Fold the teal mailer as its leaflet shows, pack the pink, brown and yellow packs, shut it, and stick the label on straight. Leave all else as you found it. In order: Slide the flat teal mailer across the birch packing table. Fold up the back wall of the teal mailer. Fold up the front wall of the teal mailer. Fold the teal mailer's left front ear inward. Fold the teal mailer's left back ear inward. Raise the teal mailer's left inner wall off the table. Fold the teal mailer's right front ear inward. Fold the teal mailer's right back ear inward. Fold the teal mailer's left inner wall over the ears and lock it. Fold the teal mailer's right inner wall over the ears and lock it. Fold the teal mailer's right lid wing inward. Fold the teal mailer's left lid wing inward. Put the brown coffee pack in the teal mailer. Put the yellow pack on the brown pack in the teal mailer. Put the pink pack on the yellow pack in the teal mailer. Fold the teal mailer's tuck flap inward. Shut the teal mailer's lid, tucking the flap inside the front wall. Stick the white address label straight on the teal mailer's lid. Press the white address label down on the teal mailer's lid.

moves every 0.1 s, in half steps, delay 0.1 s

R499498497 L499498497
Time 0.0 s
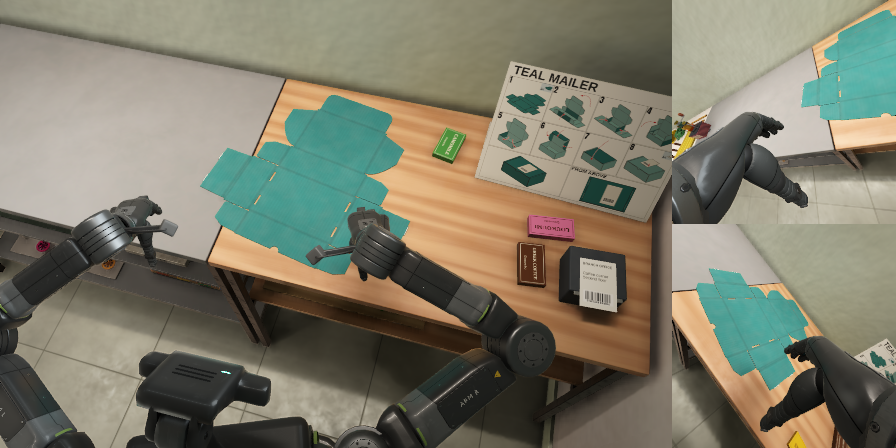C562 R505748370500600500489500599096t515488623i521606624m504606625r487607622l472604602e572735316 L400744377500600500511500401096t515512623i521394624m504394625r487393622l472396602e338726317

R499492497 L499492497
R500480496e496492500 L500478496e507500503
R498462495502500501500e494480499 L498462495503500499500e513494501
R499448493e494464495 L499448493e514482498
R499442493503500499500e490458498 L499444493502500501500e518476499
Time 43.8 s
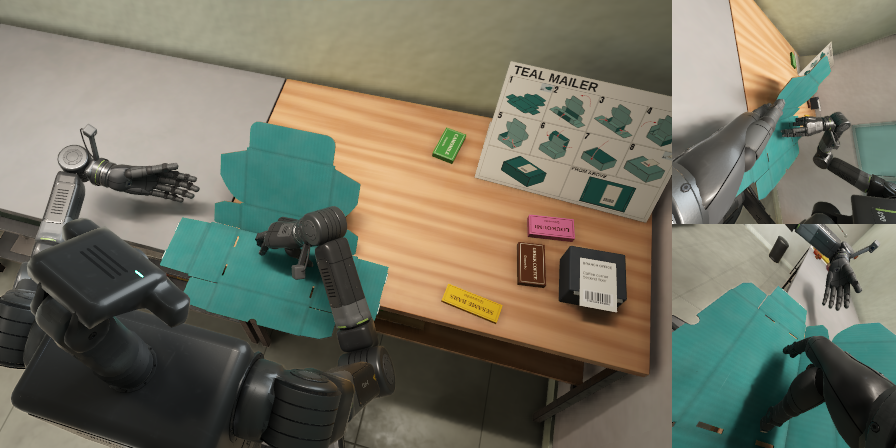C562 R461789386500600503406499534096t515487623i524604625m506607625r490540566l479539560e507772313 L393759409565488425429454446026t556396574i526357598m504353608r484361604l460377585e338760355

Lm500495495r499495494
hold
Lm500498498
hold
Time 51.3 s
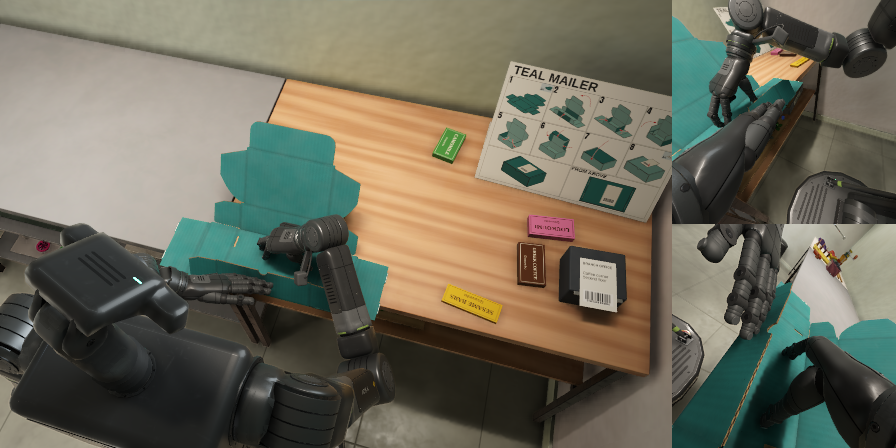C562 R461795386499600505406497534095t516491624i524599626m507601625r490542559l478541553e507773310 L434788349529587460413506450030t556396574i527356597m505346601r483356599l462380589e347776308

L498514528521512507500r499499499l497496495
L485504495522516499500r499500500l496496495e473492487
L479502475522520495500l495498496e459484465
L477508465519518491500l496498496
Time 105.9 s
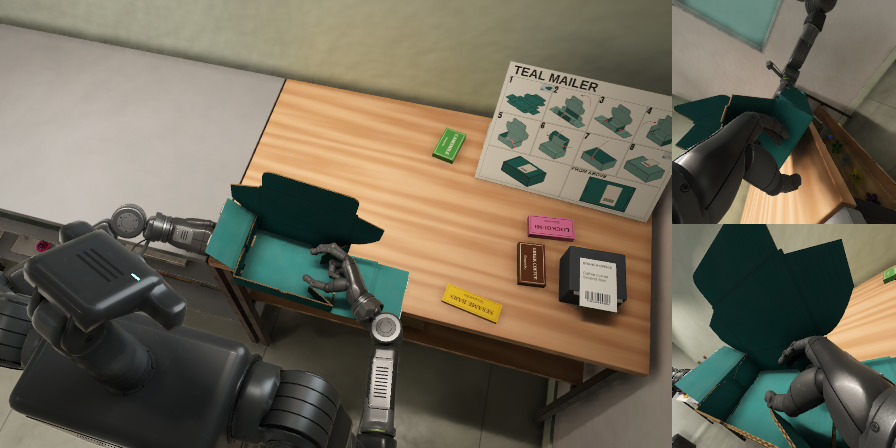C562 R479781375406518530527484595046t519520624i523578625m509583625r490541563l478540557e508775262 L428782387551582525418539542057t515489625i525415626m508419626r490460566l479461560e322752345

Rt498498500i500501500m497494500r500500497l501501498 Lm499484499
Rt499494501m497495501l500501498 Li500494499m499487499
Rt499494501i500503500m497496501r500501498l500500498 Li499496500m498488499
Rt499495501m498496501r500501500l500499500 Li499498500m498489499
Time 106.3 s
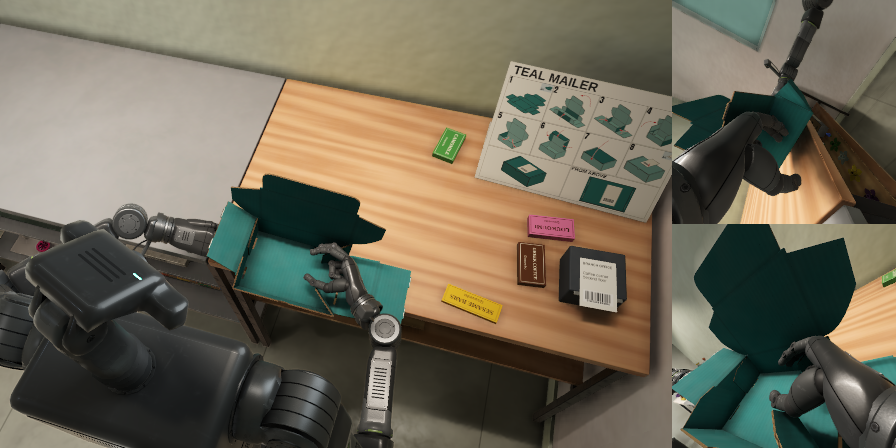C562 R478781375407518531528482594046t516520624i523577625m509584625r490541560l479541554e506775261 L428783387550583525417537542062t515489625i525411625m508414626r490460566l479461560e322752346

Rt499496500i500502500r500500501l500499501 Li499499500m497490500
Rm498495500r500500502l500499502 Li499500500m497490500
Rt500497500r500500503l501500502 Li499501500
Ri500501500l501500502 L510500502500496500500i499502500m496491500
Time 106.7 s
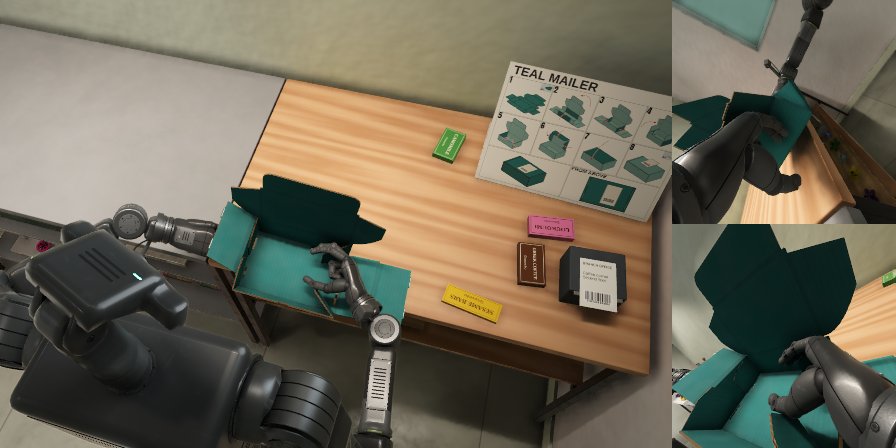C562 R478781375407518531528482594051t515516624i523579625m509585625r490541561l478540555e506775261 L428783387550583525417537543061t515489625i524412625m508415625r490460566l479461560e322752346

Rm498495500r500500502 Li500503500
Rl500499501 Li500504500m496491500
Rr500499501l500499501 L507504503
L505510504i500502500m497492500
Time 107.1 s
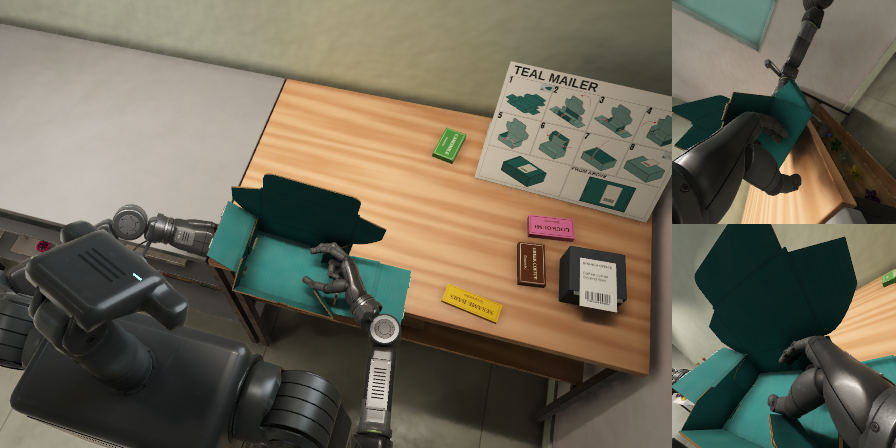C562 R478781375407518531528482594053t516515624i523580625m509586624r490541563l479539557e505775261 L428782386551582526417537542059t515489625i524415625m506416625r490460566l479461560e321752345

L502516505
Rt499500500 L499520506i500501500
L497522505m498493500
Rl500501499 L497522505m499494500
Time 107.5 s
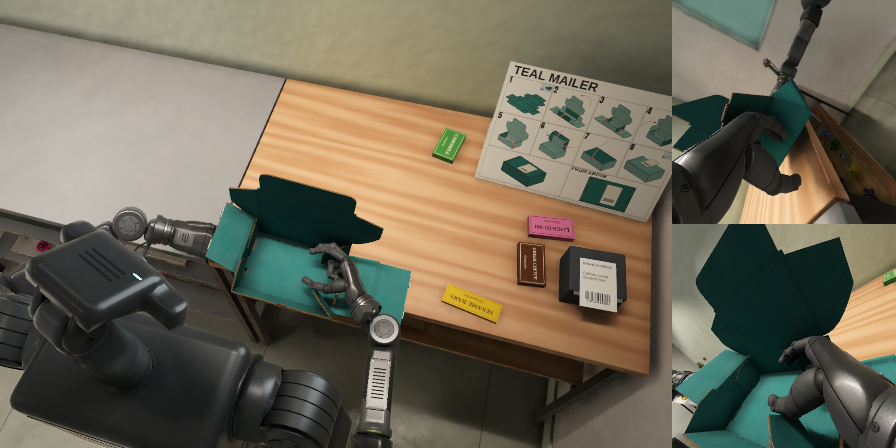C562 R478781375407518531528482594053t515515624i523580625m509586624r490540564l479539558e505776261 L427785387551582526418538542059t515490625i524417625m505414625r490460566l479461560e321752344

L496520505
Rt500499500 L493518506m500496500
L486516507m500497500
Rl500500501 L479512508m500499500
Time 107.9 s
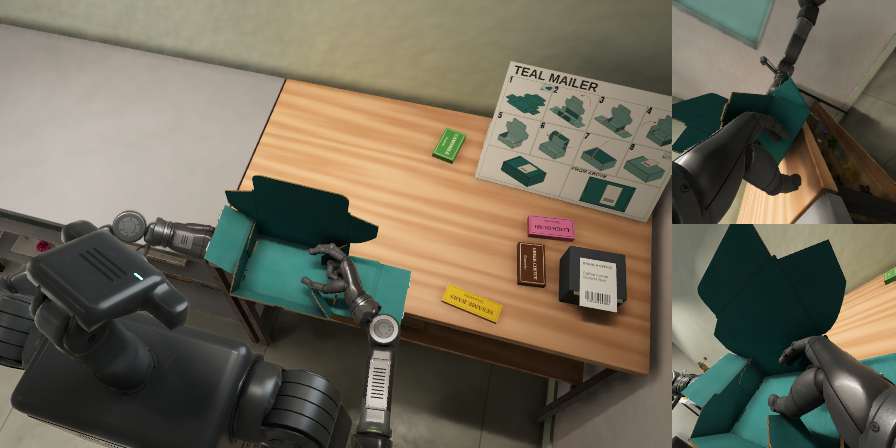C562 R478781375406518530527483595052t515515624i523580625m509584625r490540564l479540557e505776261 L426788387551582526417538542060t515490625i524417625m505413625r490460566l479461560e321753343

L469508510
L464504512m501501500
Rt500498500r500500501 L457500511m501502500
L455498512m501502500
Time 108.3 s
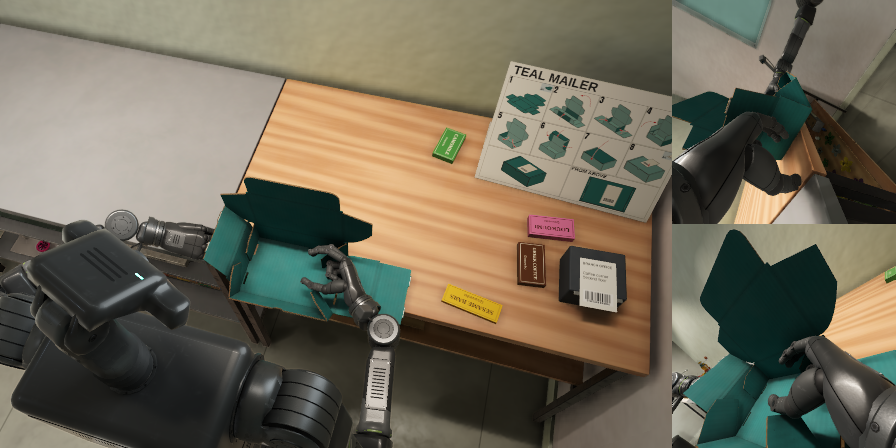C562 R477782375406518530527483595051t515515624i523580625m508582625r490540564l478540558e505776261 L420790389550583526417537541059t515490625i524417625m506413626r490460566l479461560e319751341

L448498511m500502500
L446498512m500502500
Rl501499501 L439496512m500502500
L437494513
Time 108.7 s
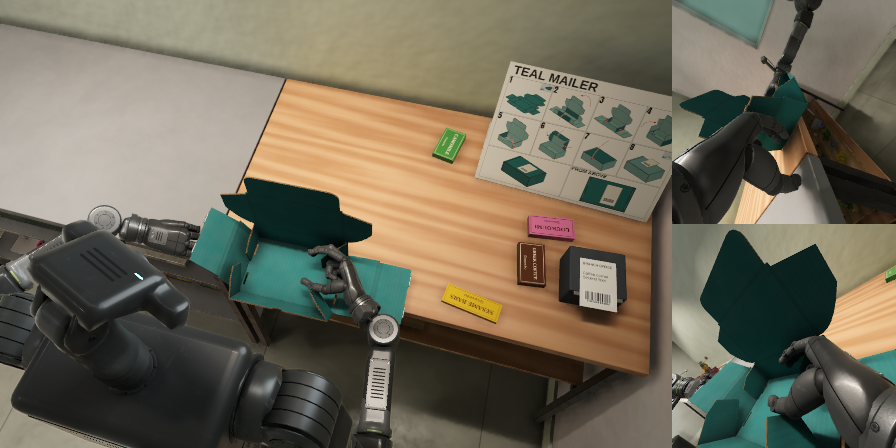C562 R477782375406517530527483595052t515514624i523580625m508582625r490540565l478540558e505776261 L409789391550583526417537541058t515490625i524417625m506416626r490460566l479461560e314747338

L435494512e471466487
L435494512e473464487
L442494511
L465496508
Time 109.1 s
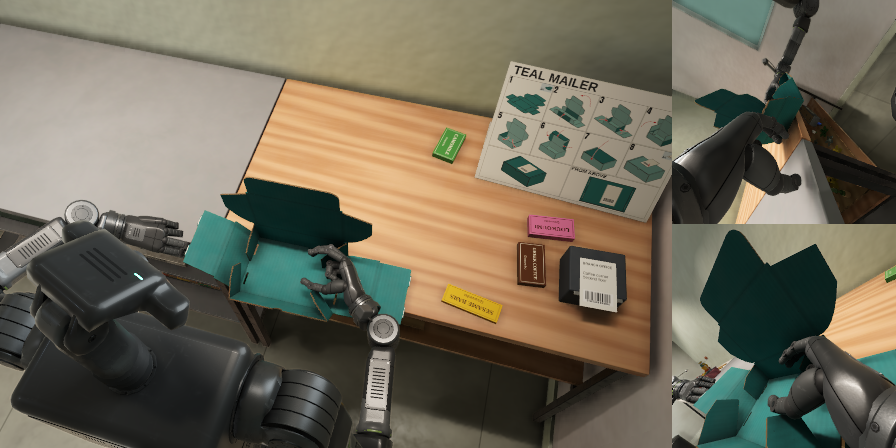C562 R477782375406517530527483595052t515514624i523580625m508582625r491540565l479539559e505776261 L397788393550583526417537541058t515489625i524417625m506417626r490460566l479461560e308741335

hold
L501500503
hold
Lt500501500i500499500m500499500
L502478496491496500500
L500448491478488501500
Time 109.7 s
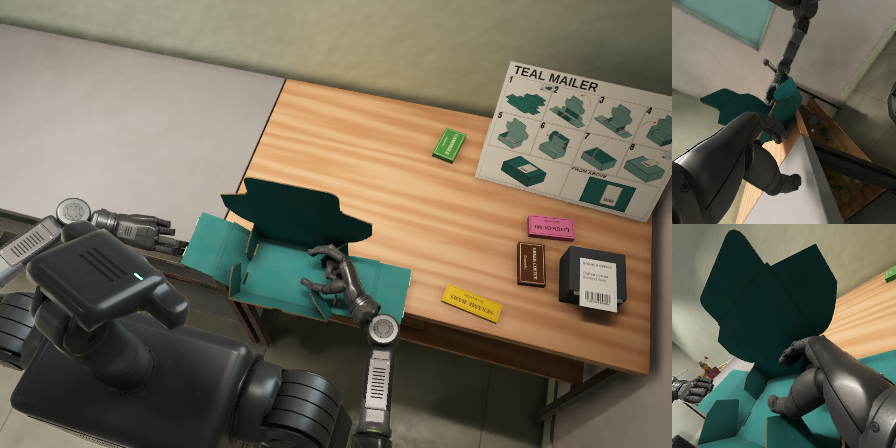C562 R477782375406517530527483595052t515514624i523580625m508582625r491540565l479539559e505775261 L394788394550583526417537541058t515490625i524417625m506417626r490460566l479461560e307739334

L508424488468482503500i500499500
L522422486464480506500
L546428486466482511500
L566434486468484516500
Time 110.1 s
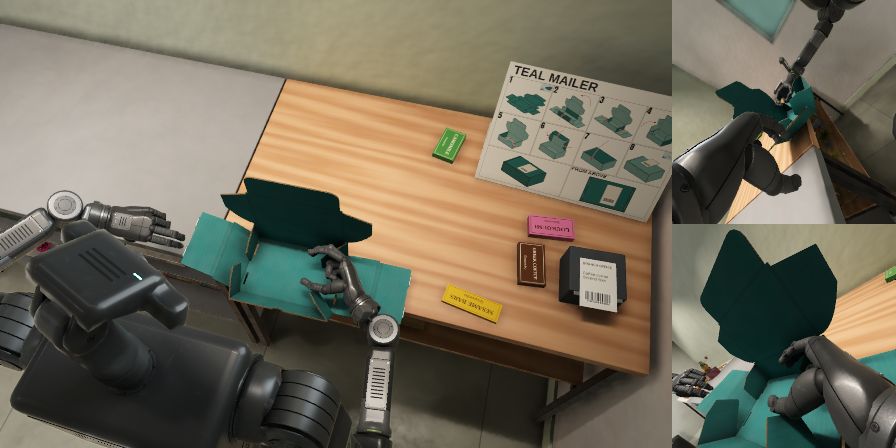C562 R477782375406518530527483595052t515514624i523580625m508582625r491540565l479539559e505775261 L395777391546587516413542526059t515490625i524416625m506416626r490460566l479461560e303730336

L585442489472486522500
L598454488476490524500
L608470486484492526500
L616484483490494526500
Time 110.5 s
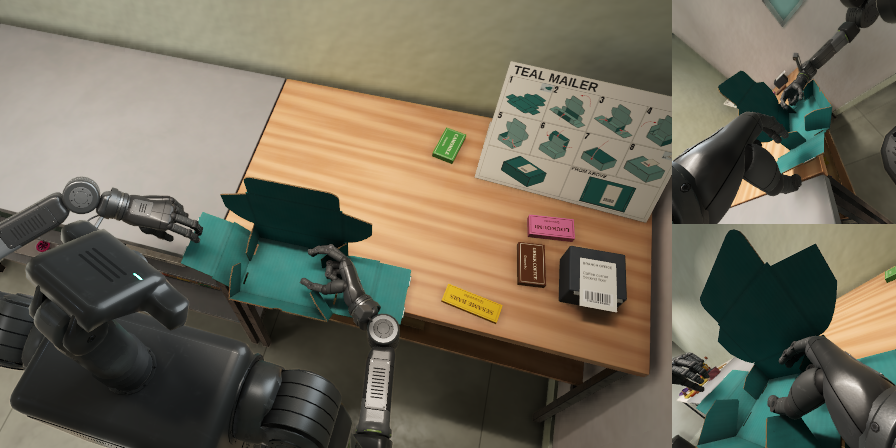C562 R477782375406518530527483595052t515514624i523580625m508582625r491540565l479539559e505775261 L409766388533594503406533511059t515490625i524416625m506416626r490460566l479461560e308731348

L621498481495496526500
L626508481499498526500
L625514483502498525500
L620516483502498523500
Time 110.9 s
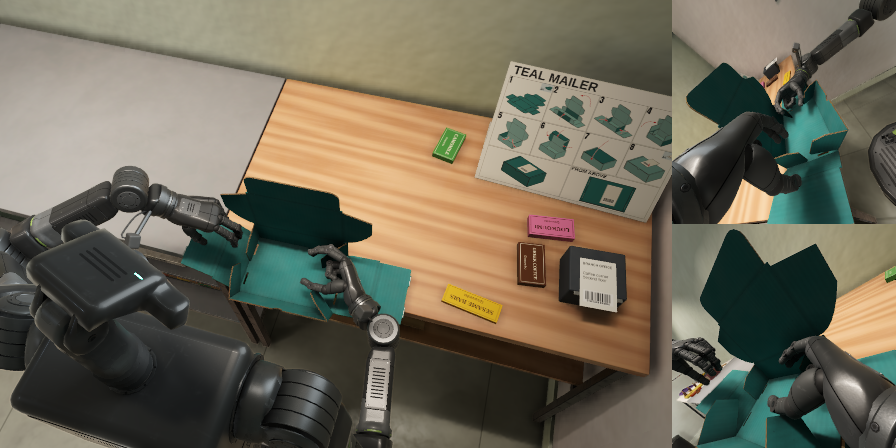C562 R477782375406518530527483595052t515514624i523580625m508582625r491540565l479539559e505775261 L431765384516599499402516508059t515490625i524416625m506416626r490460566l479461560e329742365

L609528484502498519500
L592544487502500514500
L565566493500500509500
L540584494500500504500
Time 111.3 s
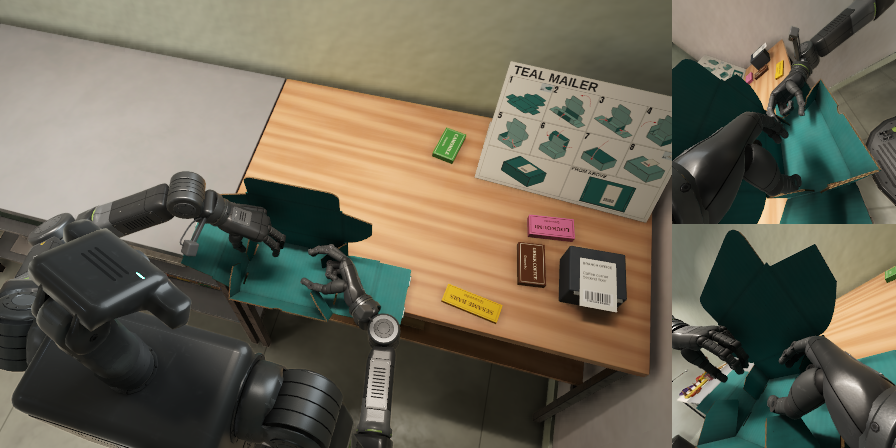C562 R477782375406517530527483595052t515514624i523580625m508581625r491540565l479539559e505775261 L451771381503600500400503507059t515490625i524416625m506416626r490460566l479461560e353748375

L519592498501500503500
L506586501
L501568503
L500554500
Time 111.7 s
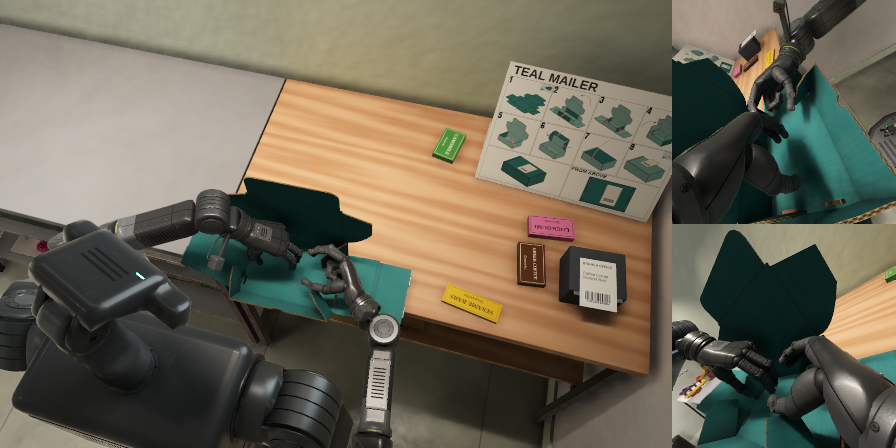C562 R477782375406517530527483595052t515514624i523580625m508581625r491540565l479539559e505775261 L457787380500600500400500507060t515490625i524416625m506416626r490460566l479461560e358754372

L500540500
L499532502
L497526501
Lm500498500
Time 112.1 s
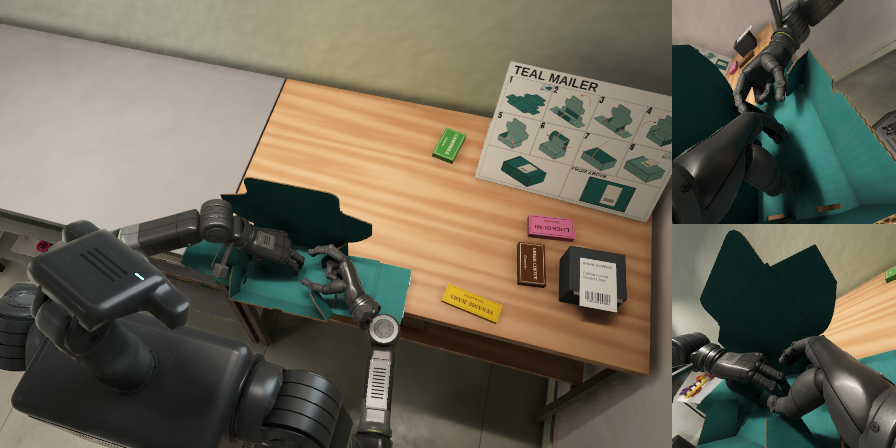C562 R477782374406517530527483595052t515514624i523580625m508581625r491540565l479539559e505775261 L457794380501600501400501507060t515491624i524416625m506417625r490460566l479461560e358756369

Lm500497500
hold
Li500498500
R499502502494500504500t500499500i500502500m498500500 Lt500498500m500498500
R501492498480498506500t499491501i501509501m499507501 Li500497500m500498501
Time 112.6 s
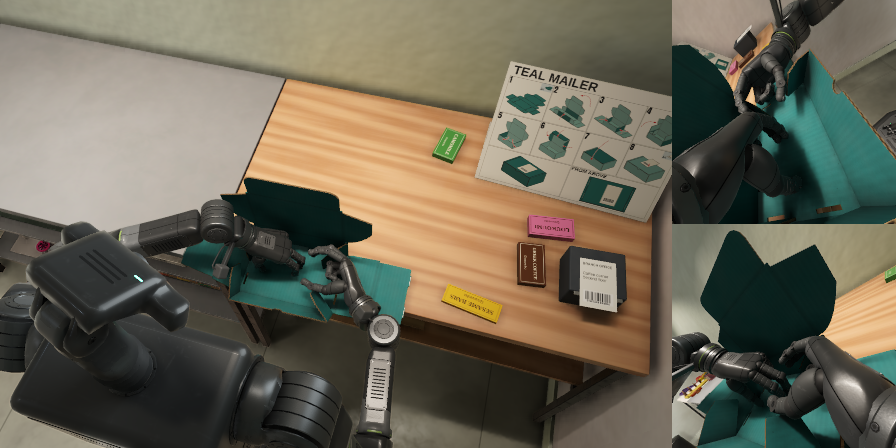C562 R477782374406517530527483595052t515514624i523580625m508581625r491540565l479539559e505775262 L457794380501600501400500507061t515492624i524417625m506416625r490460566l479461560e358756370

R502484496467498509500t500484501i500516501m499517501r500500501 Lt500497500
R505478494459498512500t500478499i500522499m499520500l500500501 Lm500498501
R507476494458500514500t500480497m498519499
R511476494459500512500t500484496m497514499 Li500497501
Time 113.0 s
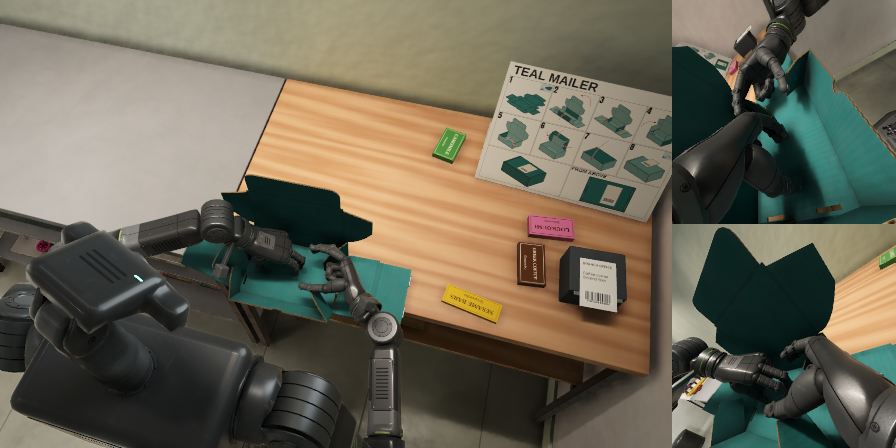C562 R477779373405518526526500596083t515499625i524596626m508597626r491540566l479539559e514772260 L457794380501600501400501507061t515492624i524417625m506416625r490460566l479461560e358756370

R518478495465498510500t500493498i500503499m497510499 Lt500496501
R523480498474498508500t500499500 Li500496501
R527482499485498504500t500503501m498503499r499500500
R530486503497498503500m498501500 Lt499496500i500496500m500498501
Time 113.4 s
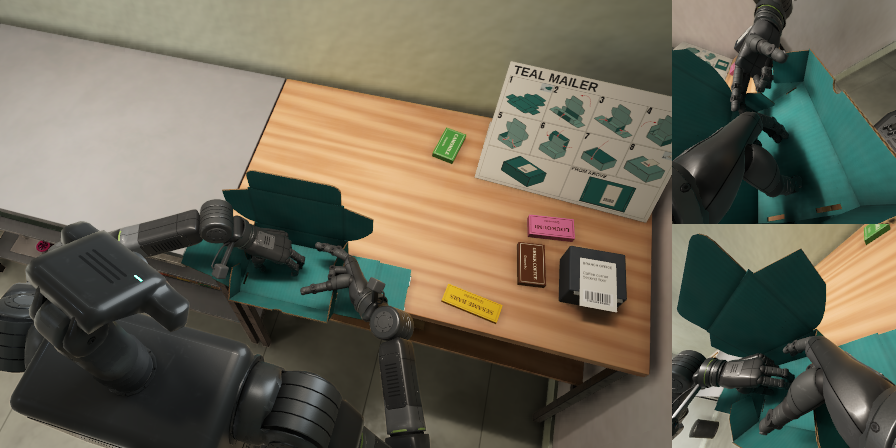C562 R480775371404517521525523594096t515485622i524605624m506611625r491540566l479539560e526766260 L457794380501600501400501507061t515492624i524416626m506415625r490460566l479461560e358756369

R531488505504498500500m499498500
R530492512509500500500m501495501
R530494516514500498500m501495501 Li500495500
R527500519517500497500
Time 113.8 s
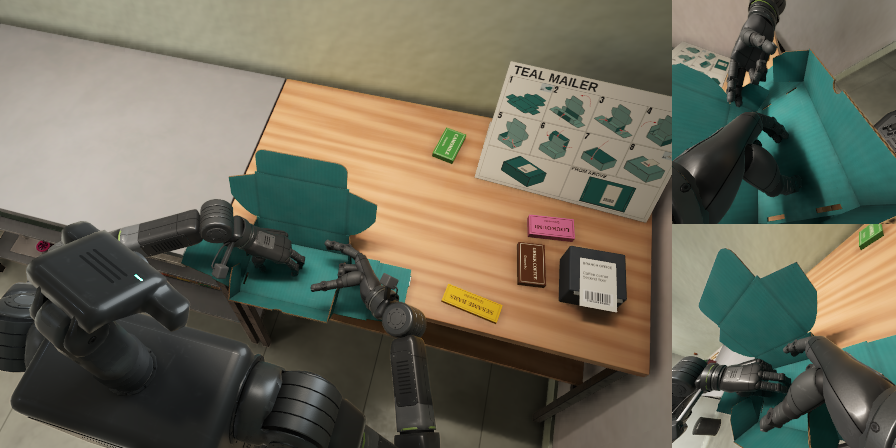C562 R486772372404517520524523594096t515488623i524606624m505610625r490540566l479539560e528764261 L457794380501600501400501507061t515492624i524417626m506415625r490460566l479461560e358756369

R523502522520500496500 Lt499495500
R519504522520500494500 Li500495499
R516506523518500495500
R511504523513500495500
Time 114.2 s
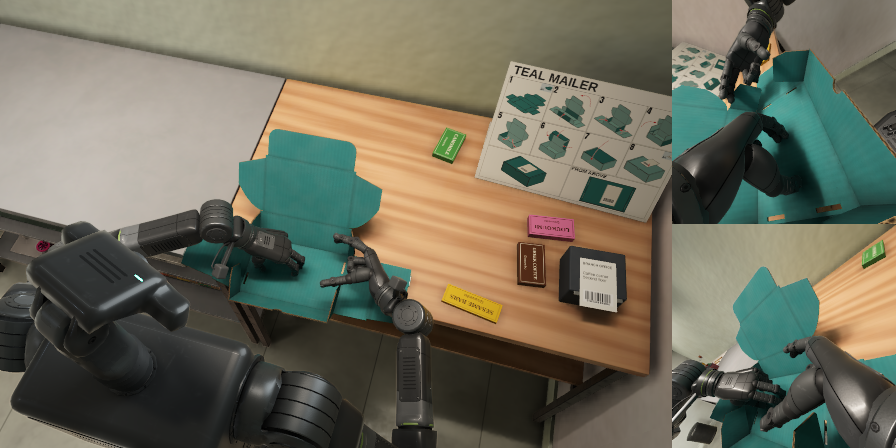C562 R490772375404517522524510597096t515488623i524606624m506607626r490540566l479539560e525767264 L457794380501600501400501507062t515492624i524415626m506415625r490460566l479461560e358756369

R510502522510500498500 Li500502501m500499501
R505500522508500497500 Lt499494501i500503501
R506500520507500499500r501501500 Li500504500m500498501
Li500501500m500498501
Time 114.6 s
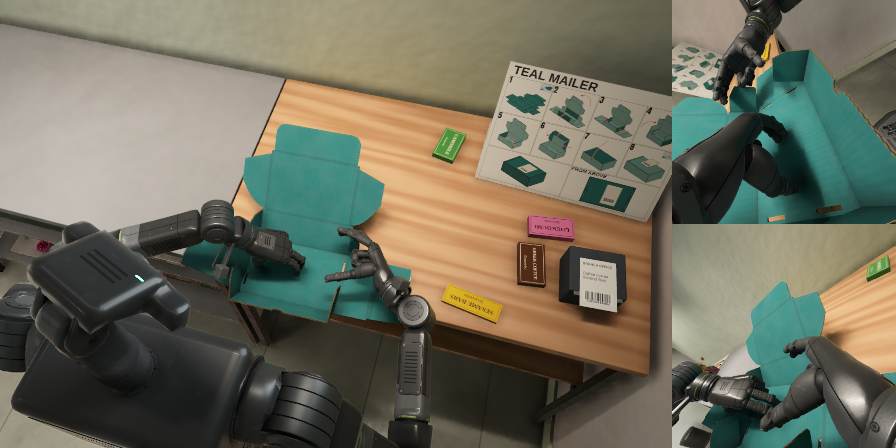C562 R492773379404517524524502597096t515488623i524606624m506607626r490540566l479539560e522770267 L458794380501600501400501507063t515493624i524412626m506416625r490460566l479461560e358756369

R501500507 L493526501t500493500i500501500m500501500l500500499
Rr500500501 Lt500490499i500503500m500504499r500500497l501500498
Lt500487499i500504500m500506499l501500497
Lr500500497
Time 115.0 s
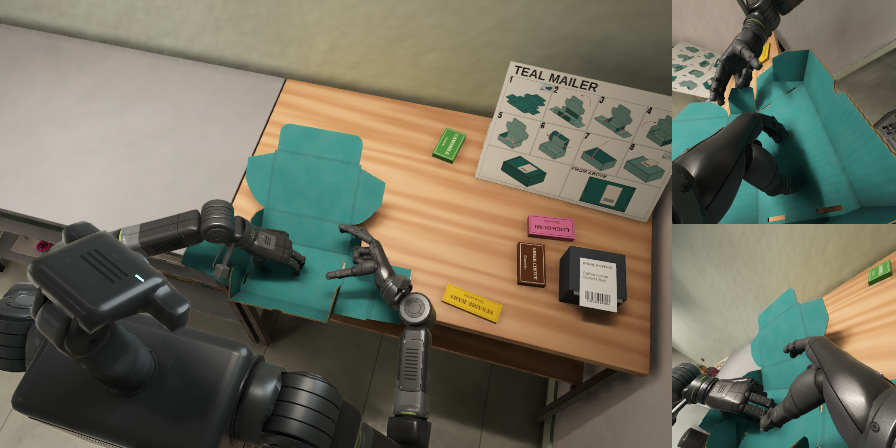C562 R493773380404517524524500597096t515488623i524606624m506607626r491540566l479539560e522770269 L458794380500600501400500507062t515492624i524414625m506416625r490460565l479461559e358756370

Lt500488499i500505500m500501500r500500497l501500497
Rl500501500 Lt500491500m500498501r500500497
Lt500493500i500504500m500497501r500500497l500500498
Rr499500500 Lt500495500r500499498l500499498
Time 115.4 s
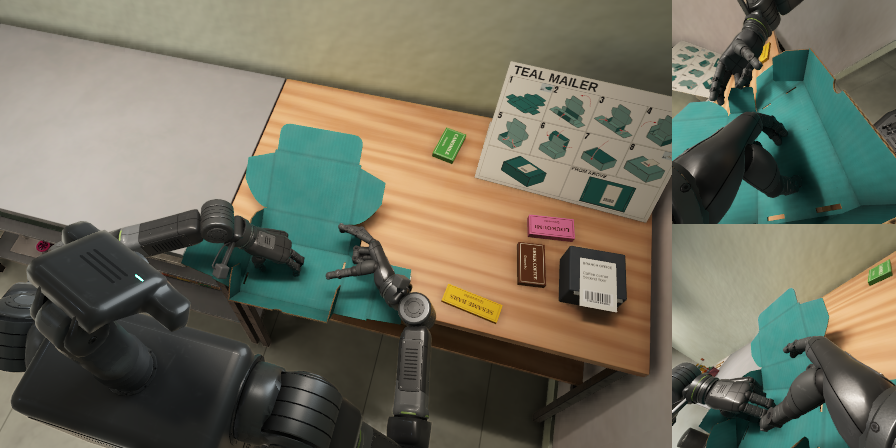C562 R493773380404517524524500597096t515488623i524606624m506607626r490540566l479539560e522770269 L457794380500600501400500507060t515492624i524413625m506421624r490460562l479461556e358756370

Lt500496500i500503500m500497500l500499499
Lm500496501r500499501l500499501
Lt500497501r500500502l500500502
Li500502501r500500503l500500502
Ll500501502
Rl500499500 Lr500500502
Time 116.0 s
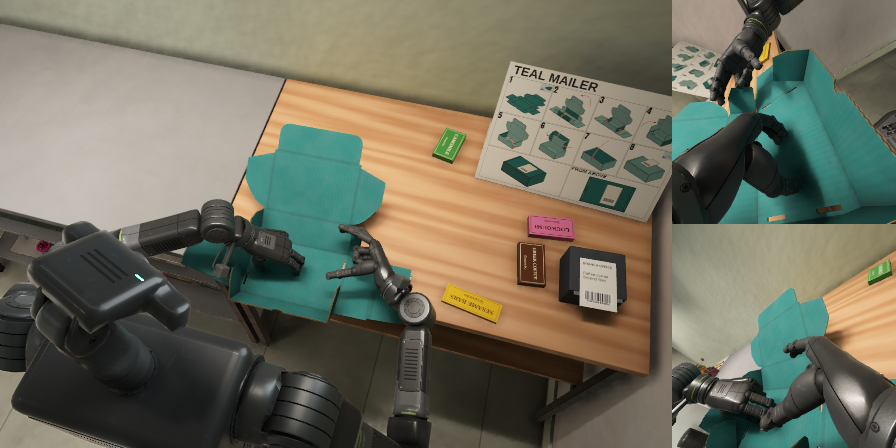C562 R493773380404517524524500597096t515488623i524606624m506607626r490540566l479540560e522770268 L457794380500600501400500507061t515492624i524413625m506419625r490459562l479460556e358756370

Ll500500502
Rr501500500 Lt500496500
Rl501500500 Lt500495500i499502500m500499500l501500500
Lr500500499
R504498502 Ll501500499
R509492500 Lt500496500i500502500m500498500l500500499
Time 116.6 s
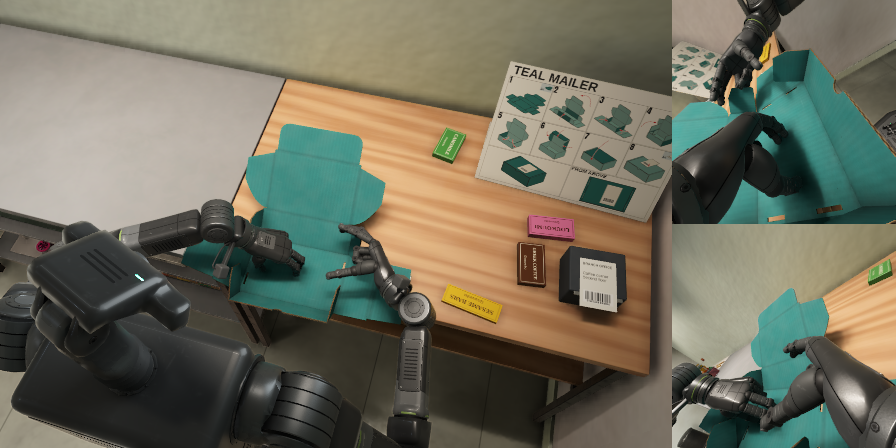C562 R493773380404517524524500597096t515488623i524606624m506607626r490540566l479539560e522770269 L458794380500600501400500507061t515492624i524414625m506418625r490459563l479461557e358756370

R515490500
R519490502 Lt500497500r500500501
R522494506 Ll500500501
R522498510 Li500501500
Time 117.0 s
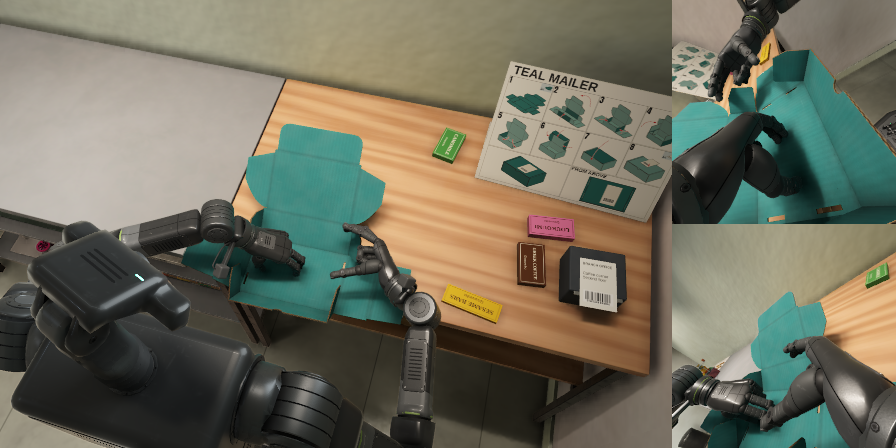C562 R496771380404517524524500597096t515488623i524606624m506607626r491540566l479539560e523769268 L458794380501600501400500507062t515493624i524414625m506418625r490459563l479461557e358756370

R517502510
Lr500500501
Ll500500501
hold
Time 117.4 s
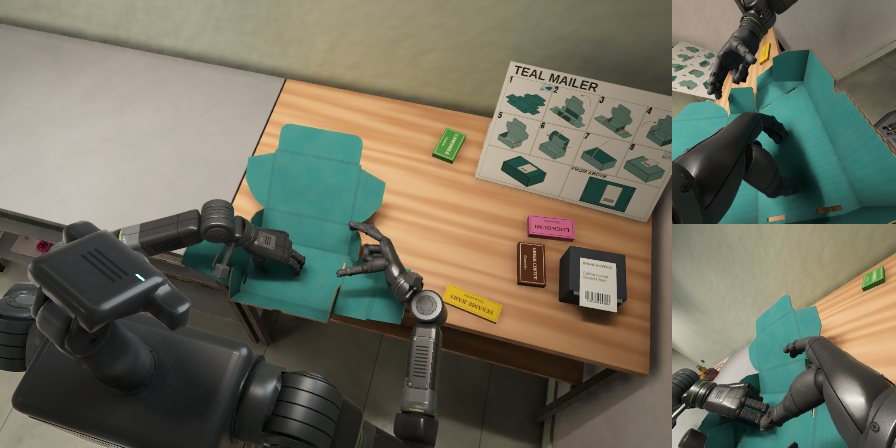C562 R499771381404517524524500597096t515488623i524606624m506607626r491540566l479539560e524769270 L458794380500600501400500507062t515493624i524413625m506417624r490459564l478461558e358756369

R500500504 Lt500497501
R500502504498500499500
R501510512493500501500
R500520513488500501500
R497520512488500503500 Li500502501
R492516503490500502500 Lt500495500l501500499
